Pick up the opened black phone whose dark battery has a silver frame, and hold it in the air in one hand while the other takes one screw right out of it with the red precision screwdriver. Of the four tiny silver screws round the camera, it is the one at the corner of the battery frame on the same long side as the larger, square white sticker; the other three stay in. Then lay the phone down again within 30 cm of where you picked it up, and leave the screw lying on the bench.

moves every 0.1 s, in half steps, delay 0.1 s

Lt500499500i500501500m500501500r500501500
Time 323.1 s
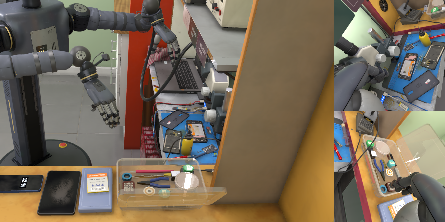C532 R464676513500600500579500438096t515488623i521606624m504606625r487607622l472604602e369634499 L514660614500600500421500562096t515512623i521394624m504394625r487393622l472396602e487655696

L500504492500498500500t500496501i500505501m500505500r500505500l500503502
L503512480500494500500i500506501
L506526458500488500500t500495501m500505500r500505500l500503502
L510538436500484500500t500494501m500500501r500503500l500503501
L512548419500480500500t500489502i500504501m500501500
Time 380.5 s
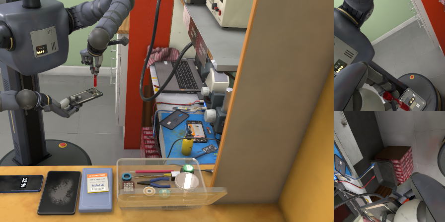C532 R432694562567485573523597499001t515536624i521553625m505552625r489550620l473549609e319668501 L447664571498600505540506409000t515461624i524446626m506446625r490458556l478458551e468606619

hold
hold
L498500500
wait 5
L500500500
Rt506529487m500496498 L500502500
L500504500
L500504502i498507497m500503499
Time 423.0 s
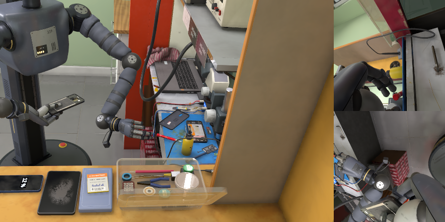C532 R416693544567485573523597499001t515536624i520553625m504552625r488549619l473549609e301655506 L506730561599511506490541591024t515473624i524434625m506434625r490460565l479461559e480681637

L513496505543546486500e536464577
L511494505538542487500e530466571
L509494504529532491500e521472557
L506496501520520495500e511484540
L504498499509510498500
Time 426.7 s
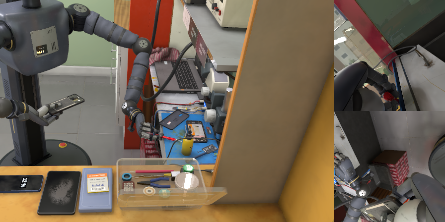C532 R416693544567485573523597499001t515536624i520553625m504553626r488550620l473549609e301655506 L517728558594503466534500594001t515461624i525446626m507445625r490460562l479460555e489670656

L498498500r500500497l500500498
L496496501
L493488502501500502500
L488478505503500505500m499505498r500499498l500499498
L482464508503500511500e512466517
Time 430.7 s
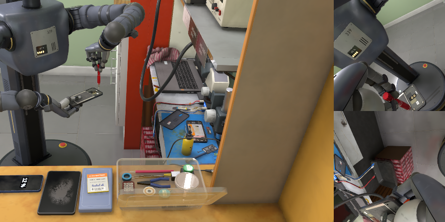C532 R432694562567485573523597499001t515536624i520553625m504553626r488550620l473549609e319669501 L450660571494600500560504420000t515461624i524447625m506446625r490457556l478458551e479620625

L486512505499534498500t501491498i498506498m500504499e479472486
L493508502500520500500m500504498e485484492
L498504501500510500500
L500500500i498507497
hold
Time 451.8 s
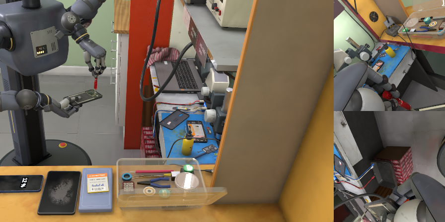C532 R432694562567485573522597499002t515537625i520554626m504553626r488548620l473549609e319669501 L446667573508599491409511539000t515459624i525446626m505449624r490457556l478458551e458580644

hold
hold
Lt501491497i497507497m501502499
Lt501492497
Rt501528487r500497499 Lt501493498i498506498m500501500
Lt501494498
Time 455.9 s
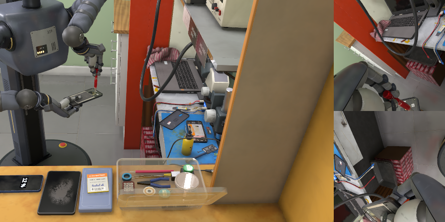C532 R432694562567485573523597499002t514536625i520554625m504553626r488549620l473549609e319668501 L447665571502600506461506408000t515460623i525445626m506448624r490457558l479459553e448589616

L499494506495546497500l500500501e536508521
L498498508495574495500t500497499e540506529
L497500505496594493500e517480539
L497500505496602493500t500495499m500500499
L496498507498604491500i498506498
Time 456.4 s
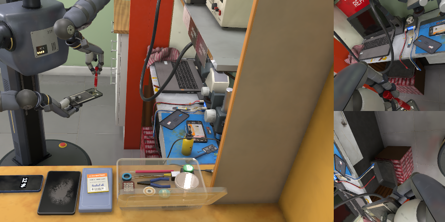C532 R432694562567485573523597499002t514536625i520554625m504553626r488549620l473549609e319668501 L447664572507600500421505440000t515460623i525445626m506448625r490458559l478459554e455589623

L498500508498604491500t501494498m500501499r500499499l500500499
L502500507498604493500
L504500507498604493500
L502500507496604493500
L503500505496606493500
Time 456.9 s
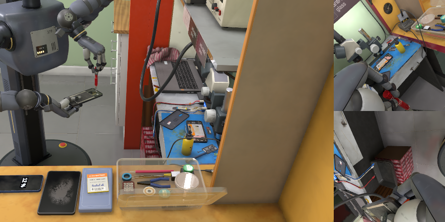C532 R432694562567485573523597499002t514537625i520554625m504553626r488549620l473549609e319668501 L446664573509599490406512532000t515459623i525445626m505448624r490458558l478459553e467588643

L505500503498604493500e568566624
L507500504498596493500
L505500503497588495500e536564596
Rt502528487r501496498 L506500501497578495500
L507500498499568498500
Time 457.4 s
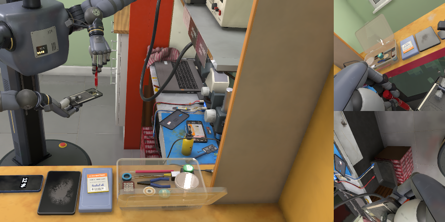C532 R432694562567485573523597499002t514536625i520554625m504553626r488549620l473549609e319669501 L447664574502598482470518594000t515459623i525445626m505449624r490458558l478459553e482604672

L507502498499562498500
L507500498497560497500e519550515
L505500497497562495500e529576499
L505500497499564496500e533592482
L505500497499568496500t500495499m501500500e531600467
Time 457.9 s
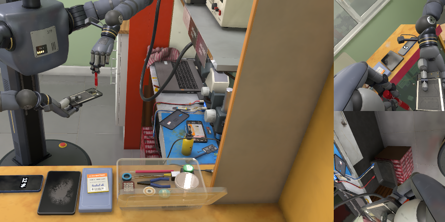C532 R432694562567485573523597499002t514537624i520554625m504553626r489549620l473549609e319669501 L448664574494598482529519594000t515459623i525445626m505449624r490458558l478459553e488618679

L503500497498582493500t500496499e525594442
L503502497498596493500
L501500494498604493500t500495498
L500500494496606493500e495518389
L498500493496606493500
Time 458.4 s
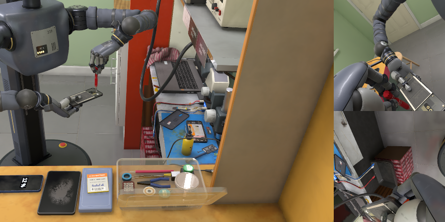C532 R432694562567485573523597499002t514537624i520554625m504553626r489549620l473549609e319669501 L449664573487598488588517545000t515460624i525445626m506448624r490458558l478459553e493639661

L498500493498606491500r499500499e473494376
L498500493499608489500e463474384
L497500495499606489500
L495498495499598489500e454454412
L493500494497588489500e448394437
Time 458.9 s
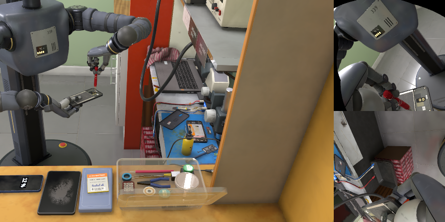C532 R432694562567485573523597499002t514537624i520554625m504553626r489549620l473549609e319669501 L448664572485599499586512451000t515459623i525445626m506448624r490458557l478459553e486637631

L495498497497580489500e438360460
L498498501498566493500e436382468
L500498502499550496500e448422477
L502502500500528498500t501497499i498505498
Lr500500501
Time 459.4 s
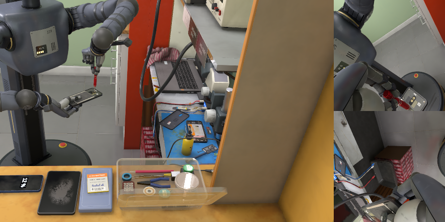C532 R432694562567485573523597499002t514537624i520554625m504553626r489549620l473549609e319669501 L447664571493600504537507407000t515459623i525445626m506448624r489458557l478459553e471611620

Ll501500501
Lt500497499r500501502
hold
hold
L500500500499498498500
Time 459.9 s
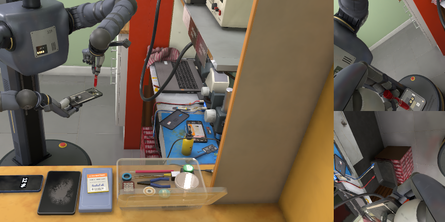C532 R432694562567485573523597499002t514537624i520554625m504553626r489549620l473549609e319669501 L448664571493600505533507406000t516460624i525445626m506449624r490458559l478459553e471610619

L500500502499496498500
L500500502500494498500
Rt503528488i499478489r500496498 L498502501500494498500
L498504501500496498500
L500504502500496498500e498494501
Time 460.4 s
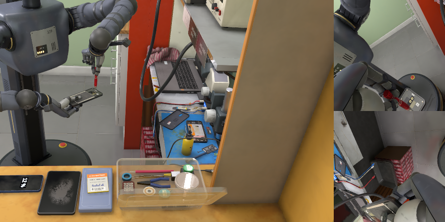C532 R432694562567485573523597499002t515537624i520554625m504553626r488549620l473549609e319669501 L447664571495600504537506407000t516460624i525445626m506449624r490459559l478459554e471610620

Rt502528487i498480490
hold
hold
Ri499479489r501495497 L500496500
L500494500
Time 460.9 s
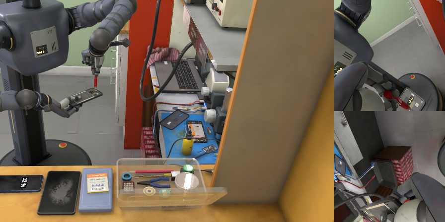C532 R432694562567485573523597499001t514537624i519554625m504553626r488550620l473549609e319669501 L447665572495600504538506408000t516460624i525445626m506449624r490459559l478459554e470609620

L500496498
hold
Rt503528487i498481490 L502500499
hold
L500500500
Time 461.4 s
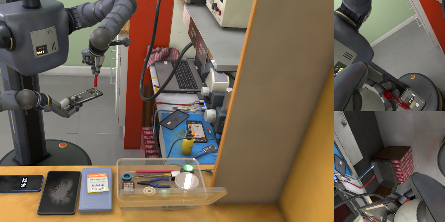C532 R432694562567485573523597499002t515536624i521553625m504553626r488550620l473549609e319669501 L448664571495600504538506408000t516460624i525445626m506449624r490459559l478459554e470609620

Rt503528488i499479489
hold
hold
hold
hold
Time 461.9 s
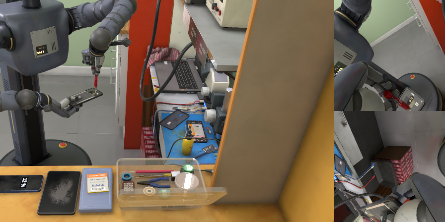C532 R432694562567485573523597499002t515537624i521553625m504553626r488550620l473549609e319669501 L448664571495600504538506408000t516460624i525445626m506449624r490459559l478459554e470609620

hold
hold
hold
L500500502
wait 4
L498500501
hold
hold
hold
Ri498480490m500496498 L500502500
hold
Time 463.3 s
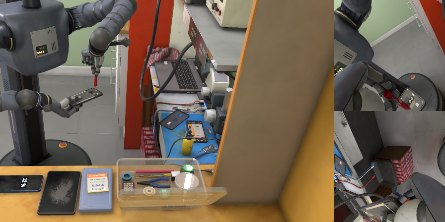C532 R432694562567485573523597499002t515537624i521553625m504553626r488550620l473549609e319669501 L447665571495600504538506408000t516460624i525445626m506449624r490459559l478459554e470609620

L500504502
Rt503528487i497481491 L500504502
L500506500
L500508500
L500508500
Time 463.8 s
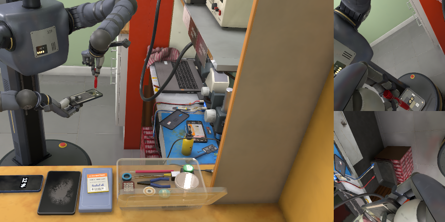C532 R432694562567485573523597499002t515537624i522554625m504553626r488550620l473549609e319669501 L447666571495600504538506408000t516460624i525445626m506449624r490459559l478459554e471610620

L500508500
hold
L500502502
Lt500496499i498506498
Lt500495499r500500499
Lr500499499l500500499
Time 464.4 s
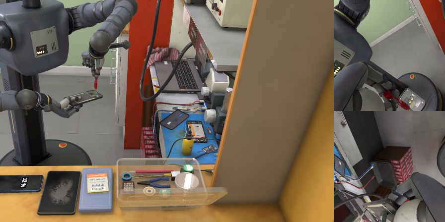C532 R432694562567485573522597499002t516537624i522554625m504553626r488549620l473549609e319668501 L447667571495600504538506408000t516460624i525445626m506449624r490459559l478459554e471611620

L500500500500492502500r500499498
L500500500500482502500i497507498
Rt502528488i497479490 L502502500501470502500t500495498e509498513
L504502501501462502500
L504500501501458502500
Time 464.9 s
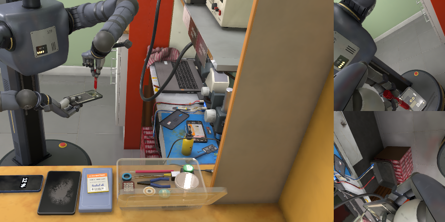C532 R432694562567485573522597499002t516537624i522554626m503553626r488549619l473549609e319668501 L447667571494600504549507413000t516459624i525444626m506449624r490458558l478459553e472611621

L501502502501458504500e530524528
L501502502501458504500e535538532
L504502501501456504500
L504500501501456502500
L501500502501458502500e526518537
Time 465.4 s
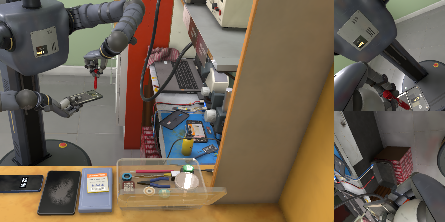C532 R432695562567485573522598499002t516537624i522554626m503553626r488549620l473549609e319669501 L448667571489599502578510438000t516459624i525445626m506449624r490458558l478459553e479616628

L501500502501458502500e531532541
L501502502501456504500e533540543
L503502503501456504500e530544545
L503502505501458504500e527544548
L501502504501458502500e523536549
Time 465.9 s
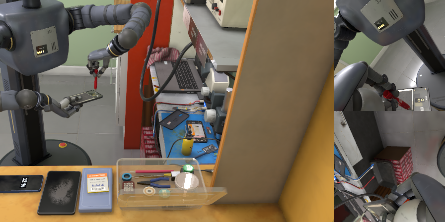C532 R432695562567485573522598499002t516537624i522554626m503553626r488549620l473549609e319668501 L449667572487599499596513473000t515459624i525445626m506449624r490458558l478459553e487624639

L499500504501456502500
L500502502500456502500
L501502502499458504500
L501502504501458504500
L501502504501458502500e504492549
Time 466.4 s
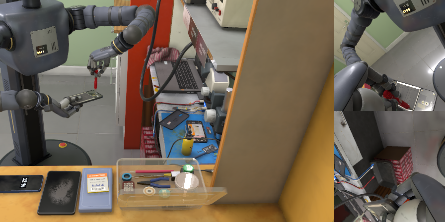C532 R432694562567485573522597499002t516537624i522554626m503553626r488549620l473549609e319668501 L449667572485599494598515512000t515459624i525445626m506449624r490458558l478459553e491629651

L499500504501458502500
L499500504501458502500
L500502502500466502500
L500502502500476502500
L500502502500486502500
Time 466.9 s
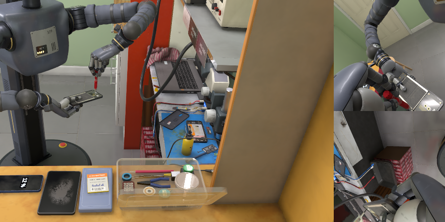C532 R432694562567485573522597499002t516537624i522554626m503553626r488549620l473549609e319669501 L449667573486598490587517546000t515459624i525445626m506449624r490458558l478459553e492627663

Le499492506
Ri497478489r501497499
L500500500
hold
L500502500500494500500
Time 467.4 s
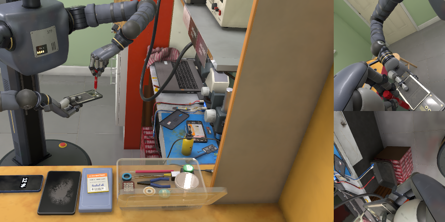C532 R432694562567485573522597499002t516537624i521554625m503553626r489549620l473549609e319668501 L449667573486598488584518551000t515459624i525445626m506449624r490458558l478459553e491626665

L500502502502484500500
L500500502501474502500
L500500502501466502500
L497500503501464502500
L497502503501464502500t500496499i498507498e488470530
